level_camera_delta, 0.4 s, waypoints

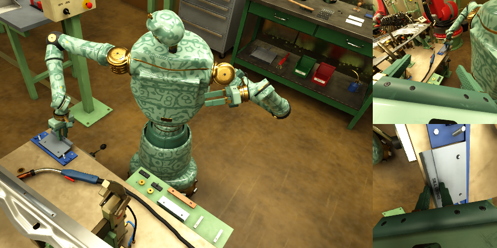R -503 1106 958, -11 98 -15, -56 -19 -81, 24. L 160 694 847, -96 29 -3, 10 41 91, 110. Base. Camera 1824, 8 70 71, 99 -11 0

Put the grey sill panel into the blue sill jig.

R500508500500500500477 L500500500 B500500500
